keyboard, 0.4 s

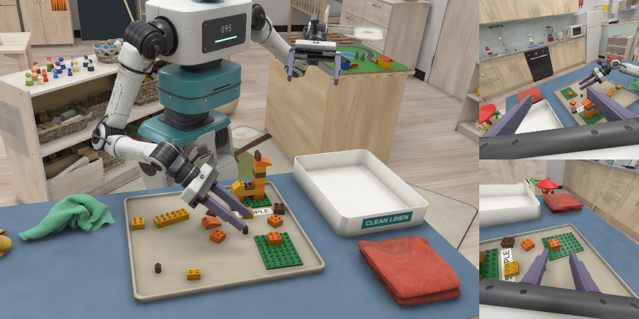R 38 703 965, 80 56 -21, -25 0 -97, 48. L 241 434 1323, -14 34 -93, -99 1 15, 128. Base. Camera 783, 2 48 88, 100 -4 0

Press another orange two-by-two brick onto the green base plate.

R> a47 f1 w4 e14 l1
